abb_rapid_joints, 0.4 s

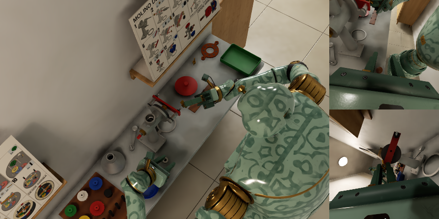R joints 30 46 -53 113 3 25 -90, 457 -54 948, 42 87 26, 51 1 -86, 13. L joints 34 72 -33 128 -86 69 -75, 370 182 934, -1 -79 -61, -100 2 0, 37. Torso joints 269. Base. Camera -13 539 2315, 34 -34 -88, -79 -61 -7
T_ROB_R: MoveAbsJ [29.9,46.0,-53.1,113.0,3.4,25.2,-89.8], vmax, fine, tool0;
T_ROB_R: g_MoveTo 12.8;
T_ROB_L: MoveAbsJ [33.8,72.0,-33.4,127.6,-86.0,68.6,-75.2], vmax, fine, tool0;
T_ROB_L: g_MoveTo 36.7;
Set_torso [269.2];
Set_base [0.0,0.0,0.0];

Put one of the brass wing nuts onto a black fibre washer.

T_ROB_R: MoveAbsJ [30.7,45.6,-53.8,112.6,3.4,25.2,-89.2], vmax, fine, tool0;
T_ROB_R: g_MoveTo 0.0;
